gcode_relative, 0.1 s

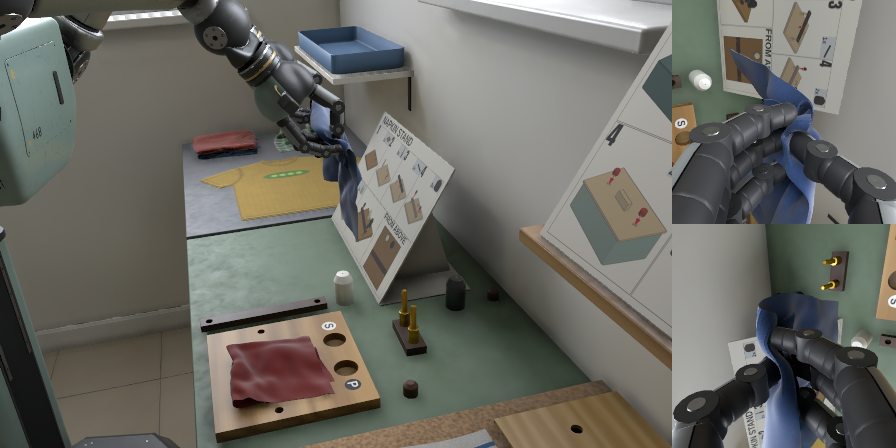R 618 -144 372, 60 13 -79, -77 -18 -61, 0, tips 0 -9 143, 23 -1 144, 0 9 147, -23 -4 144. L 585 17 379, 60 12 -79, 78 15 61, 0, tips 0 13 144, 23 0 145, 0 -5 147, -23 4 144. Base. Camera 613 -1042 662, 0 90 -43, 100 -3 -6

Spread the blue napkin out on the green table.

T1 G91 G1 X0.6 Y0.3 Z-0.3
T2 G91 G1 X0.6 Y0.3 Z-0.3 A0.0 B0.0 C0.0 S0.0
M100 (base) -8.4 5.5 0.0
